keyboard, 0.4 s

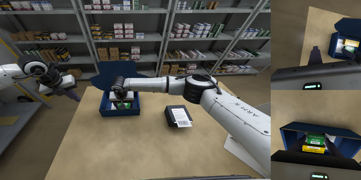R -77 524 354, -2 98 21, -100 -1 -5, 86. L -337 416 331, 4 98 22, 92 -12 37, 0. Base. Camera 558, 0 72 70, 100 0 0

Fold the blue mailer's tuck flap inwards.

R> d10 r93 q7 l2 L> d18 r75 w2 e5 l1
